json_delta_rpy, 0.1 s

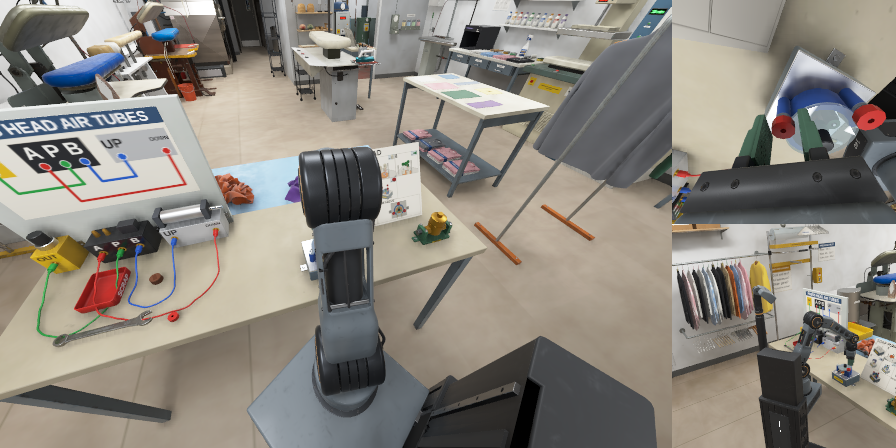R 378 -248 123, 1 1 -100, -99 -10 -1, 34. Base. Head -48 45. Camera -6 106 665, 47 -52 -71, -74 -67 0

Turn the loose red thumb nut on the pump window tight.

{"arm": {"rotation": {"roll": 0.0, "pitch": -0.1, "yaw": 1.3}}}
